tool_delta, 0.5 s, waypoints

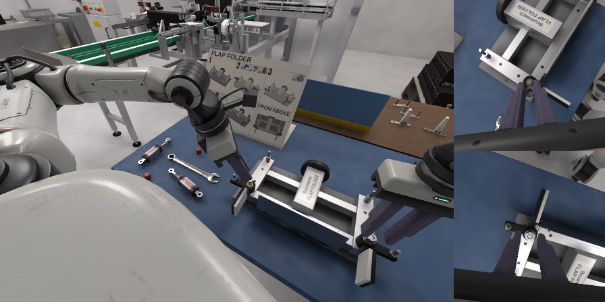R 301 372 168, 0 100 0, -93 0 38, 30. L 45 361 315, 42 91 6, 15 0 -99, 16. Base. Camera 479, 0 67 74, 100 0 0

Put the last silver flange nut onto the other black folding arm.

R500500501500500499500 L507500505500500500484 B500500500
